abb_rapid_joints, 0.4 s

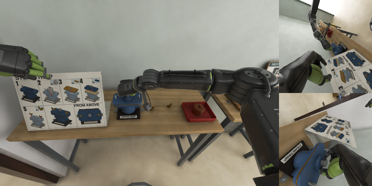R joints 93 24 -100 98 67 -36 -17, 537 52 143, 58 2 -82, -4 100 0, 21, tips 15 22 124, 15 72 125, 7 43 68, -10 42 59, -21 40 54. L joints 54 64 -4 109 105 -96 -61, 423 325 345, 58 1 -81, -1 100 0, 20, tips 15 -22 125, 15 -71 125, 7 -44 74, -10 -40 66, -22 -39 59. Torso joints 405. Base. Head -2 43. Camera 106 -1 559, 73 -3 -68, -4 -100 0
T_ROB_R: MoveAbsJ [93.3,23.8,-99.9,97.7,67.4,-36.1,-17.0], vmax, fine, tool0;
T_ROB_R: g_MoveTo 20.8;
T_ROB_R: Set_thumb [15.3,21.7,124.3];
T_ROB_R: Set_index [15.1,71.7,125.5];
T_ROB_R: Set_middle [6.8,43.4,68.4];
T_ROB_R: Set_ring [-9.8,42.2,59.5];
T_ROB_R: Set_little [-21.5,39.9,53.8];
T_ROB_L: MoveAbsJ [53.6,64.5,-3.9,109.3,104.7,-95.6,-60.7], vmax, fine, tool0;
T_ROB_L: g_MoveTo 19.9;
T_ROB_L: Set_thumb [15.0,-22.3,124.7];
T_ROB_L: Set_index [15.1,-70.8,125.3];
T_ROB_L: Set_middle [6.6,-43.6,74.1];
T_ROB_L: Set_ring [-10.2,-39.9,66.3];
T_ROB_L: Set_little [-21.5,-38.9,59.4];
Set_torso [404.9];
Set_base [0.0,0.0,0.0];
Set_head [-2.0,43.1];

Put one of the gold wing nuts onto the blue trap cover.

T_ROB_R: MoveAbsJ [94.0,23.9,-99.6,97.8,68.3,-36.5,-17.3], vmax, fine, tool0;
T_ROB_R: g_MoveTo 19.9;
T_ROB_R: Set_thumb [15.0,22.4,124.4];
T_ROB_R: Set_index [15.2,71.0,125.5];
T_ROB_R: Set_middle [5.9,43.4,74.0];
T_ROB_R: Set_ring [-9.8,39.7,63.4];
T_ROB_R: Set_little [-20.8,38.2,58.0];
T_ROB_L: g_MoveTo 19.7;
T_ROB_L: Set_index [15.5,-71.0,125.2];
T_ROB_L: Set_middle [6.6,-43.7,74.3];
T_ROB_L: Set_ring [-10.3,-39.9,66.5];
T_ROB_L: Set_little [-21.5,-39.3,59.4];
Set_base [0.0,-0.1,0.0];
Set_head [-2.1,43.0];
